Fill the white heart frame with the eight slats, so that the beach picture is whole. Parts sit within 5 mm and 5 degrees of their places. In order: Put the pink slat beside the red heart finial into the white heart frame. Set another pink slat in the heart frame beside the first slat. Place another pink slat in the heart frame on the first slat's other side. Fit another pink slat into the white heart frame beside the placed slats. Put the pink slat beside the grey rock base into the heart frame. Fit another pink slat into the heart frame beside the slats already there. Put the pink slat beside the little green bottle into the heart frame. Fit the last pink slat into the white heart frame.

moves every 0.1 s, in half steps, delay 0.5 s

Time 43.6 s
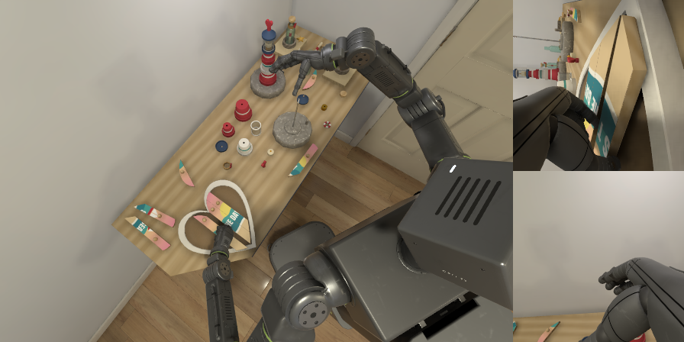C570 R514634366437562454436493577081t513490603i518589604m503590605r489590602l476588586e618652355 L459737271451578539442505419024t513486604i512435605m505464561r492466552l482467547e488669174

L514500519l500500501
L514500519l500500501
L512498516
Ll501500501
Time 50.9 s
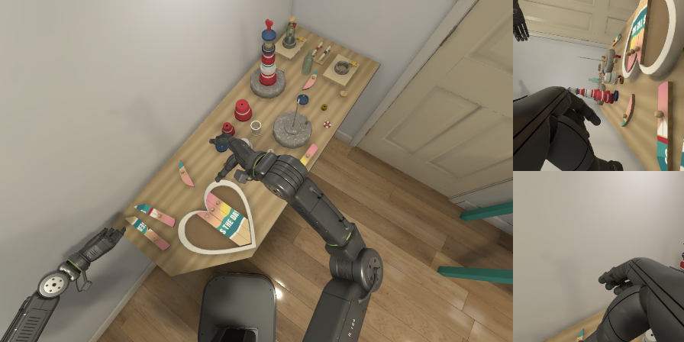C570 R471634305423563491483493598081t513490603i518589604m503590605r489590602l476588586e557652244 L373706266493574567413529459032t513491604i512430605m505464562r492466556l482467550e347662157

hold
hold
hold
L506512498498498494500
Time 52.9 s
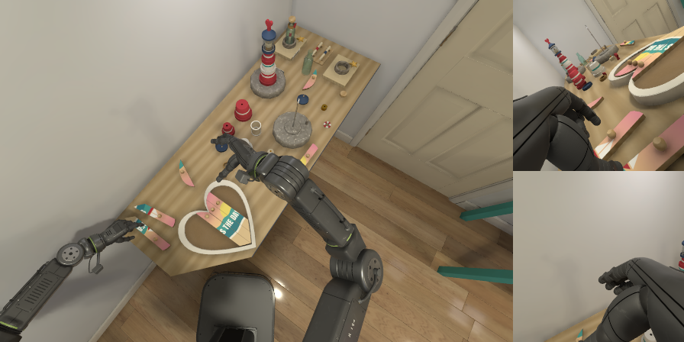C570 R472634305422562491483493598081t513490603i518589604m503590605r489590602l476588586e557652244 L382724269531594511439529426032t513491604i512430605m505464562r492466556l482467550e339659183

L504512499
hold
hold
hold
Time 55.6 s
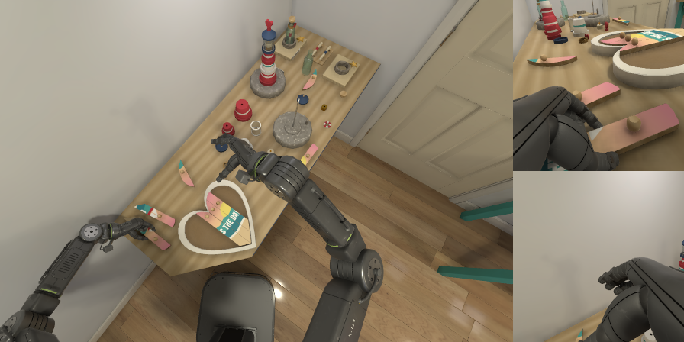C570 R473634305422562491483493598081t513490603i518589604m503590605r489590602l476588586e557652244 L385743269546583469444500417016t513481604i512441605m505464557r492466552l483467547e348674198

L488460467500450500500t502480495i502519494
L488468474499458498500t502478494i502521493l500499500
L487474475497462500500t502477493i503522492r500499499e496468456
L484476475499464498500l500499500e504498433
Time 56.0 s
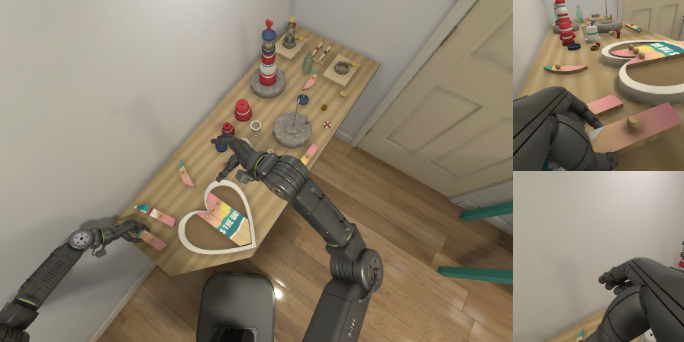C570 R472634305422562491483493598081t513490603i518589604m503590605r489590602l476588586e557652244 L384732266549584476456501410017t513482604i513441605m505464555r492466550l482467545e340662192

L475472469500460500500i504522493e515524398
L466470463501452502500r499499499e531546372
L458470456501442502500e553568345
L448472449501432502500e593602324
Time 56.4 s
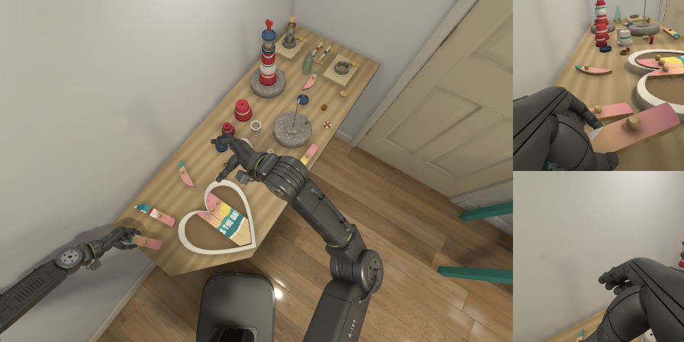C570 R472634305422562491483493598081t513490603i518589604m503590605r489590602l476588586e557652244 L382725261554584491482501402017t512481604i512441605m505463553r492465548l482466543e335644187

L442476441501424502500e636630323
L441482436501422502500e668642344
L447486434501426502500e680632377
L454490437501438502500e661600415
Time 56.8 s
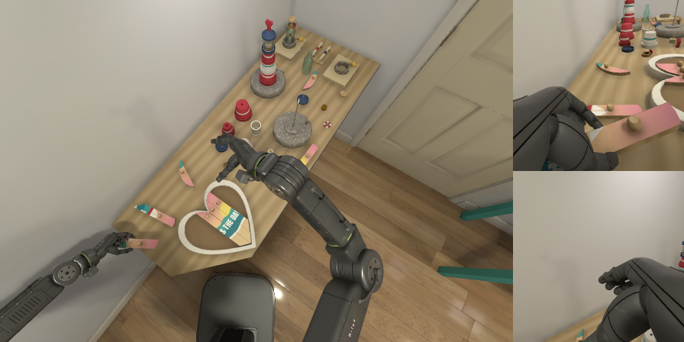C570 R472634305422562491483493598081t513490603i518589604m503590605r489590602l476588586e557652244 L378721257555583504506500400017t512481604i513441605m505463553r492464547l482465543e338648167

L462494444498454501500e628566445
L473496460498472501500e582536470
Lt503478493e542518487
L495500489
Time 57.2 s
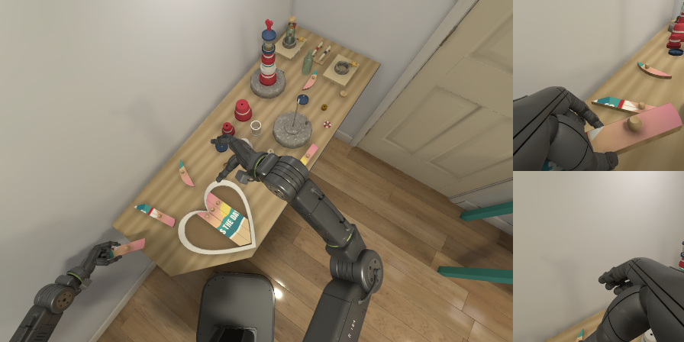C570 R472634305422562491483493598081t513490603i518589604m503590605r489590602l476588586e557652244 L369717249549584525544501410017t512481604i514441605m505463553r491464547l482465543e360668141

hold
hold
hold
hold
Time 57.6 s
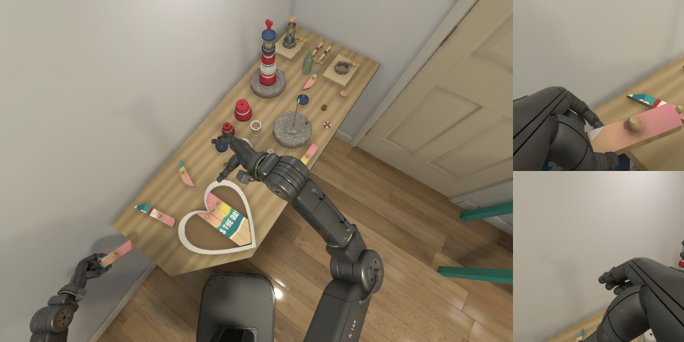C570 R473634305422562491483493598081t513490603i518589604m503590605r489590602l476588586e557652244 L363716242541584536564502423017t512481604i514441605m505463553r491464547l482465543e375675134

B501492503
Lt503478493 B504478508
B506462514
B508450517
B510442520
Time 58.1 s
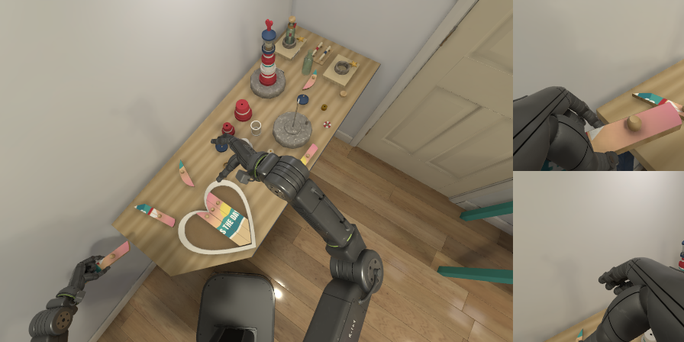C570 R473634305422562491483493598081t513490603i518589604m503590605r489590602l476588586e557652244 L362716240540584537565502424017t513481604i514441605m505463553r491464547l482465543e377676134

Lt502484496i501516495 B511440521
Lt502490498i500511497 B510443521
B509450518
Li501511498 B507462514
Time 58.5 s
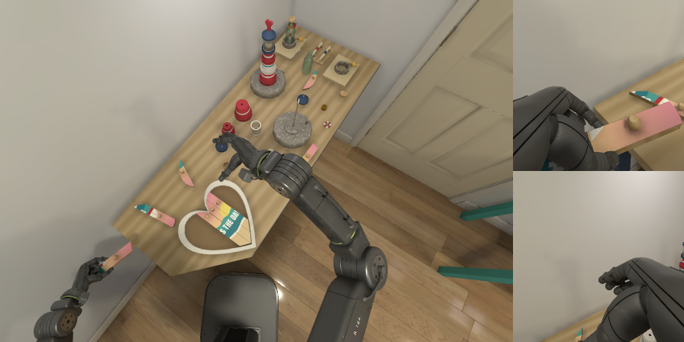C570 R476634306423563490481493598081t513490603i518589604m503590605r489590602l476588586e563652247 L367716239540584537567501426017t513481604i514441605m505463553r491464547l482465543e386676133

Lt500489498 B504477508
B502489504
B503488505
B508476510
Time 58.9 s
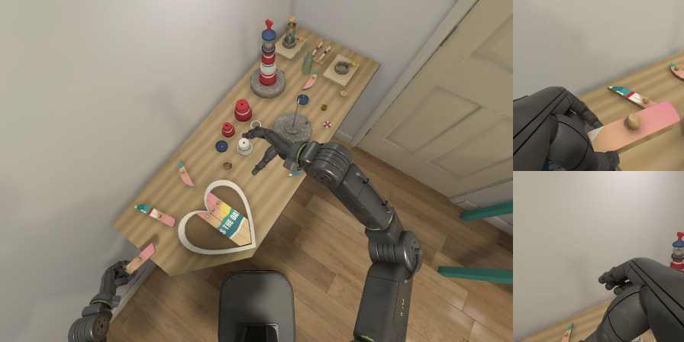C570 R495634311423562485475493597081t513490603i518589604m503590605r489590602l476588586e582652256 L389716237537584540571502430017t514481604i512441605m505463553r491464547l482465543e412676132

B513460516
B517449521
B518444523
B518445522
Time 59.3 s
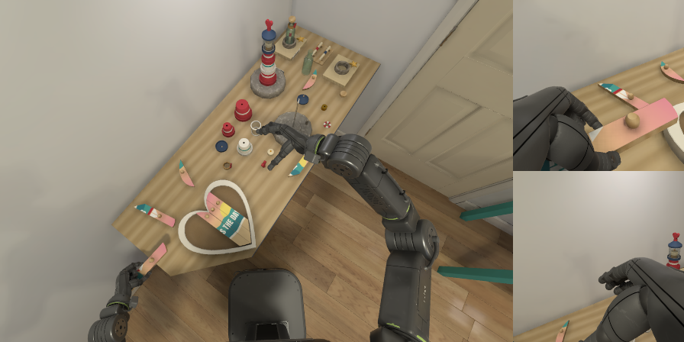C570 R502634313423562483473493596081t513490603i518589604m503590605r489590602l476588586e591652261 L399715237536584541573502432018t515482604i512441605m505463553r491464547l482465543e424676132

Lt499489498 B515452519
B512463515
B507479509
B504490505
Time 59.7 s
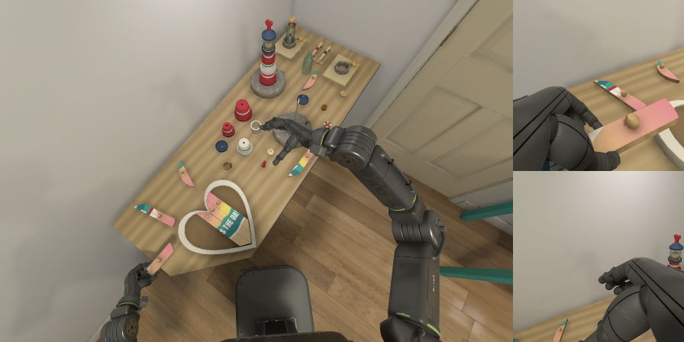C570 R508634317425563480469493595081t513490603i518589604m503590605r489590602l476588586e602652269 L408716237535584542576502435018t514482604i512441606m505463553r491464547l482465543e440676134

B506488506
B512475511
B519461518
B524451522
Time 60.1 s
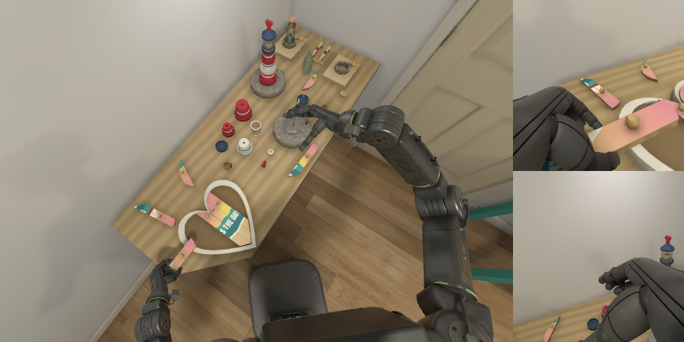C570 R522634327425562476464493593081t513490603i518589604m503590605r489590602l476588586e615652283 L426716241532584544579502439018t514482605i512441606m505463553r491464547l482465543e462676138

B527447523
B526449522
B522458519
B515470515
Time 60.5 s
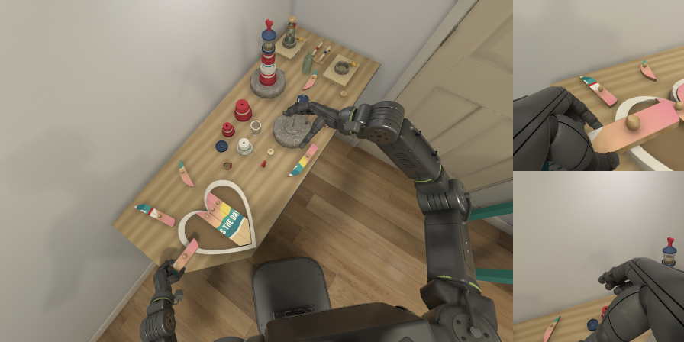C570 R521633328427563475461492592081t513490603i518589604m503590605r489590602l476588586e619652289 L428717240532583545581501441018t513482605i512441606m505463553r491464547l482465543e469676141

B508485508
B505491504
B510486506
B520474513
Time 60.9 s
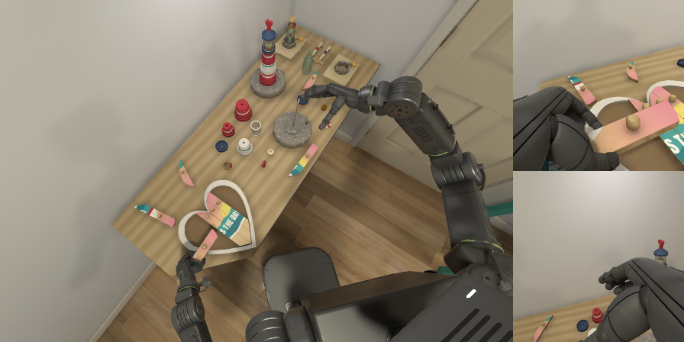C570 R535634343428562469456493589081t513490603i518589604m503590605r489590602l476588586e631652307 L447715249528584546584502446018t513482605i512441606m505463553r491464547l482465543e490676150

B530463520
B536456523
B537454523
B534457521
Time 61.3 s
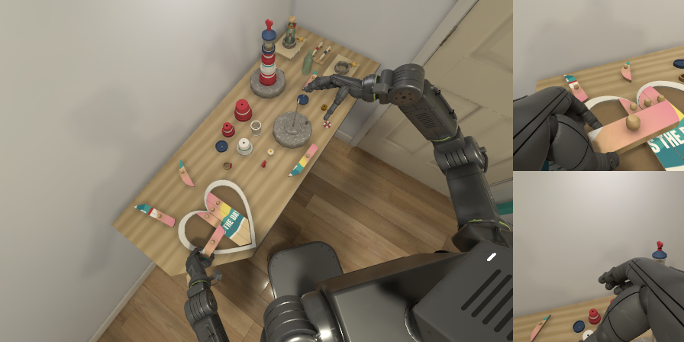C570 R536634347429562468453493588081t513490603i518589604m503590605r489590602l476588586e635652316 L452716252527584547586502449018t513482605i512441606m505463553r491464547l482465543e499676154

B527465518
Lt499489498 B518477512
B509489506
B507493504
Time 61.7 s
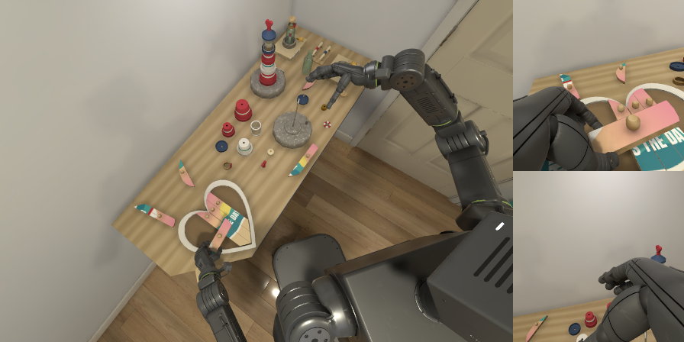C570 R540634359431562464449492586081t513490603i518589604m503590605r489590602l476588586e640652332 L460716259524584549588502453018t513482605i512441606m505463553r491464547l482465543e513676165

B515486508
B527474514
B536464519
B542459522
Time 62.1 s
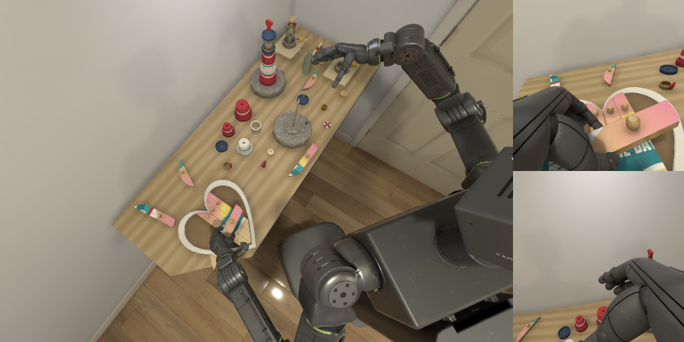C570 R544634374432562460445493583081t513490603i518589604m503590605r489590602l476588586e645652351 L469716270522584549590502457018t513482605i512441606m505463553r491464547l482465543e526676177

B544458523
B541461521
B534467518
B524476513
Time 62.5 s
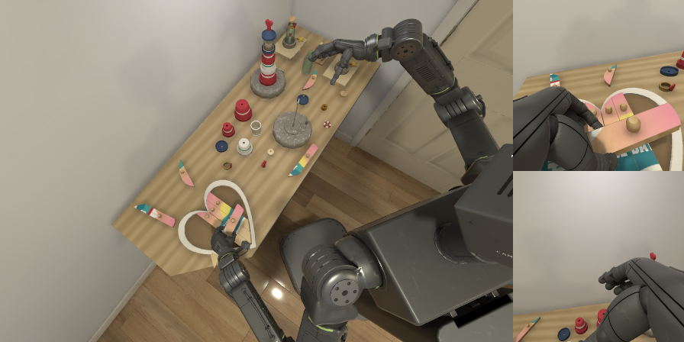C570 R542633377434563460443492582081t513490603i518589604m503590605r489590602l476588586e645652360 L470716272521583551591502460018t511482604i512441606m505463553r491464547l482465543e530676184

B513487508
hold
Lt502489498
hold
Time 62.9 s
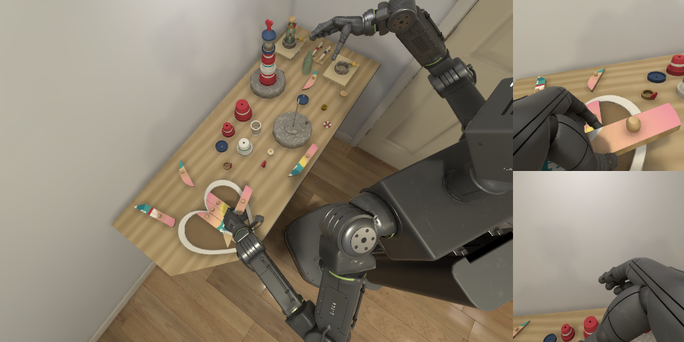C570 R545634401436562455438493578081t513490603i518589604m503590605r489590602l476588586e647652386 L479716290517584551594502465018t511482604i512441606m505463553r491464547l482465543e543676203

hold
hold
hold
hold
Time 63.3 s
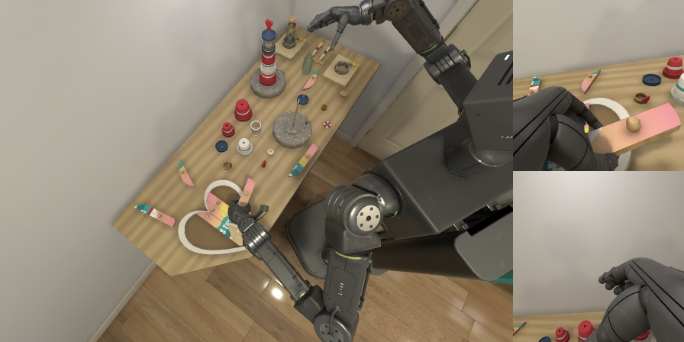C570 R544634407437562453436493576081t513490603i518589604m503590605r489590602l476588586e647652396 L481716295516584552595502468018t511482604i512441606m505463553r491464547l482465543e548676210

hold
hold
hold
hold
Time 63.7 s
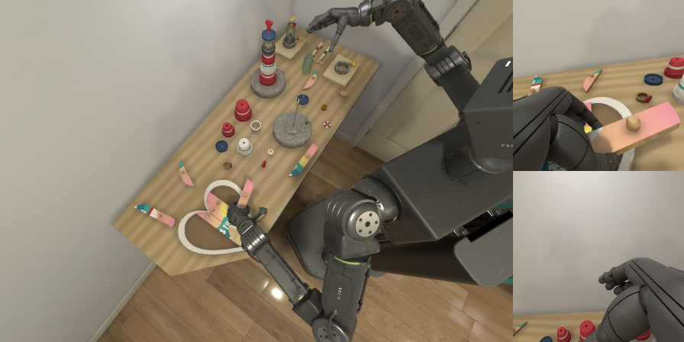C570 R543634406437562453436493576081t513490603i518589604m503590605r489590602l476588586e647652396 L481716294516584552595502468018t512482605i512441606m505463553r491464547l482465543e548676210

L499498498
L483500493500496500500e497514510
L461502484500490500500e498528521
L446502473500472500500e511546536
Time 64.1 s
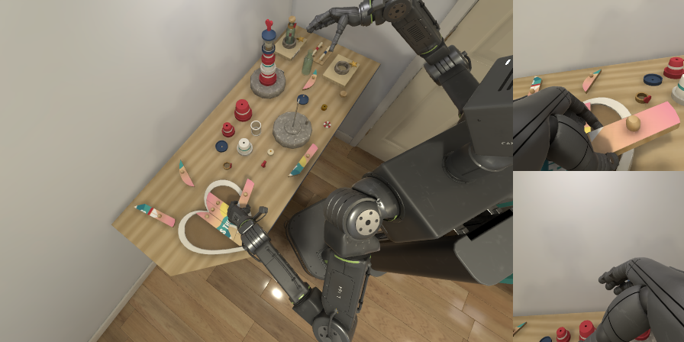C570 R543634406437562453436493576081t513490603i518589604m503590605r489590602l476588586e647652396 L481716295516584552595502468018t512482605i512441606m505463553r491464547l482465543e548676210

L440500465499454498500e526558550
L438494459500438500500t501488497i502512497e533564560
L438492456500428500500t501485496i502514496e529562563
L439492453498424501500t501483496i503517496e512548551
